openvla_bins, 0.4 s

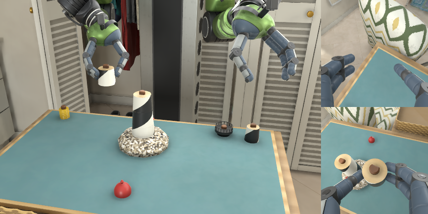R -141 -92 865, 12 94 -31, -98 7 -18, 35, tips 0 -26 145, 12 26 146, -12 27 147. L 217 -70 666, 19 93 -31, -96 12 -25, 72, tips 0 45 145, 12 -44 147, -12 -44 147. Base. Camera 499, 0 -90 -43

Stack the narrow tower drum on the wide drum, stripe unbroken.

137 128 126 128 123 126 41 128 128 128 128 128 128 128 128 128 128 128 128 128 128 128 145 128 128 128 128 128 128 128 128 128 128 128 128
